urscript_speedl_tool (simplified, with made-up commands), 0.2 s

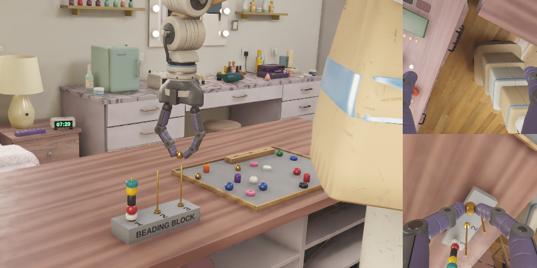R -34 280 948, 0 100 1, 93 0 -36, 10, tips 0 -13 146, 0 14 146. L -258 103 443, 0 100 0, 35 0 94, 126, tips 0 75 146, 0 -74 147. Base. Camera 410, 1 25 97, 100 -4 0

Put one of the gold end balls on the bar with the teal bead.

right: speedl(in_tool([-0.229, -0.050, -0.062, 0.01, -0.01, -0.73]), a=5)
right: rq_move(255)
right: set_thumb([0.000, 0.000, 0.000])
right: set_index([0.000, 0.000, 0.000])
left: speedl(in_tool([-0.001, -0.002, 0.000, 0.00, 0.00, 0.00]), a=5)
left: rq_move(0)
left: set_thumb([0.000, 0.000, 0.000])
left: set_index([0.000, 0.000, 0.000])
set_base([0.000, 0.000, 0.00])
